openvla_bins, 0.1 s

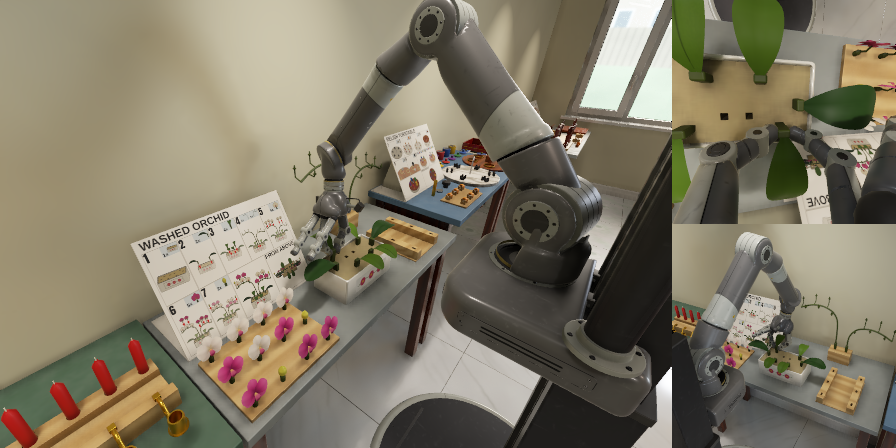R -10 73 963, -2 97 24, -64 17 -75, 11, tips 0 -19 175, 30 126 156, 0 15 177, -30 126 155. Base. Camera 642, 3 -88 -48

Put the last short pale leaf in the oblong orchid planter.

128 130 129 128 128 128 0 128 128 128 128 128 128 128 128 128 128 128 128 128 128 128
